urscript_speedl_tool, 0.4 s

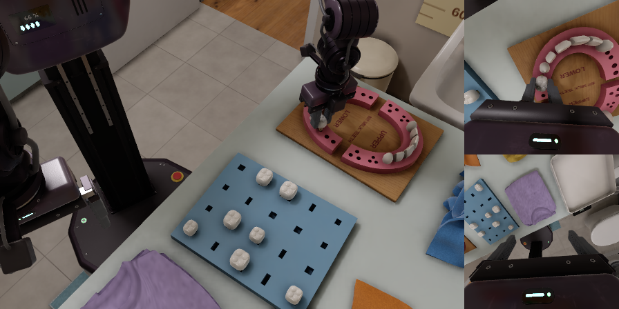R -225 499 218, 1 100 0, -87 1 -49, 110. L 197 768 627, 0 100 1, 91 0 42, 23. Base. Camera 831, -1 82 57, 100 1 0

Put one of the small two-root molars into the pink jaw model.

speedl(in_tool([0.000, 0.000, 0.000, 0.00, 0.00, 0.00]), a=5) # right
rq_move(0) # right
speedl(in_tool([0.000, -0.001, 0.040, 0.00, 0.00, 0.00]), a=5) # left
rq_move(255) # left
set_base([0.000, 0.000, 0.000])
